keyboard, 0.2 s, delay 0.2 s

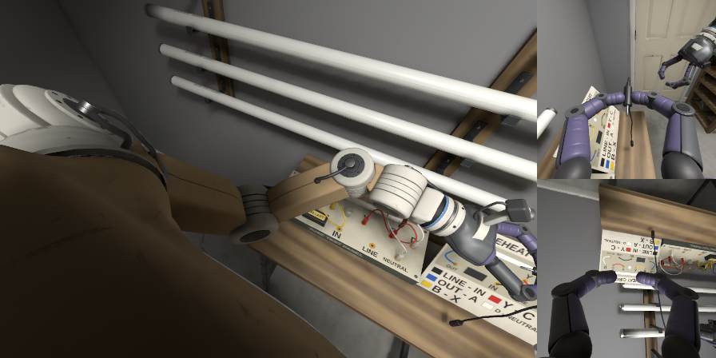R 477 438 -98, 23 77 60, -93 0 36, 25, tips 0 -21 130, 0 21 131. L 400 347 90, 85 18 -49, -50 0 -86, 6, tips 0 13 131, 0 -10 131. Base. Head 46 53. Camera 1448, 0 80 60, 100 0 0

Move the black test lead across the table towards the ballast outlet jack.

L> d1 f6 x6
